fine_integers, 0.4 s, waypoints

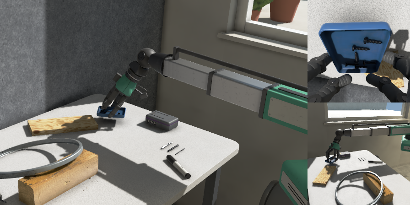R 730 656 806, 11 52 -84, -98 19 -1, 69, tips 18 -45 146, 18 40 147, -18 19 144, -18 -19 143. Camera -1051 852 1571, 91 -19 -38, -17 -98 8
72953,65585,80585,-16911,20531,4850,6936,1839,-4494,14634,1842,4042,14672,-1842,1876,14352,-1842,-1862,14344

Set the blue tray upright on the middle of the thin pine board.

69006,77594,80653,-19854,18284,5757,5457,1839,-3017,14468,1842,1878,14349,-1842,1839,14352,-1842,-1836,14338
